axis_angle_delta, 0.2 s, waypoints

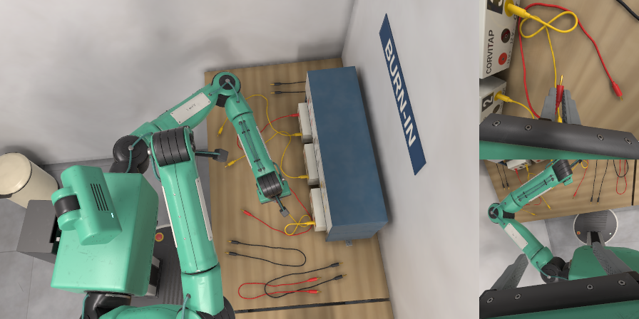R 314 147 650, -3 26 -97, 11 -96 -26, 110. L 528 232 84, 11 8 -99, -94 -30 -13, 11. Base. Camera 529 -246 1611, -9 38 -92, 100 5 -8

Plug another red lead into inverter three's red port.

right position: 0.0 0.0 0.0
left position: 1.5 0.2 0.0; rotation: -0.17 -0.29 0.94 20.7; gripper: 0.0
base: 0.0 0.0 0.0
